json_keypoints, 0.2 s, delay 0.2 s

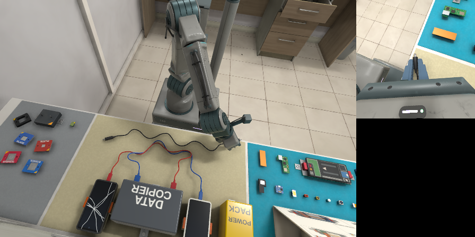R 341 278 35, -27 54 -80, 89 45 0, 11. Base. Camera 753 95 700, -56 -7 -82, -21 98 6
{"arm": {"points": [373.8, 213.3, 131.0, 327.3, 270.6, 35.1, 354.5, 284.5, 35.1]}, "base": [0.0, 0.0, 0.000]}

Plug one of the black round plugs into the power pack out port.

{"arm": {"points": [372.8, 207.5, 151.5, 351.6, 277.1, 55.5, 371.7, 280.2, 55.5]}}
